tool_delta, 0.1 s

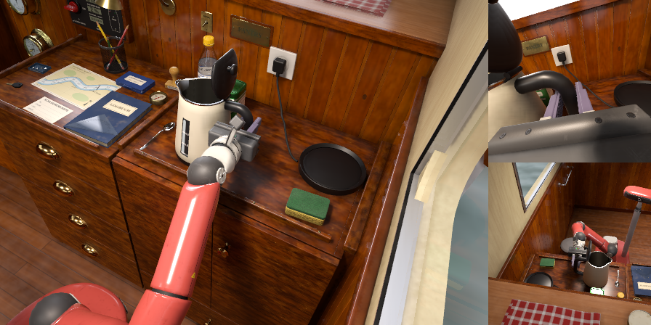R 59 543 701, 43 5 90, 90 -1 -43, 23. Camera 1544, 5 70 71, 100 -8 0

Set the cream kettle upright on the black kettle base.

R514501500500501508477
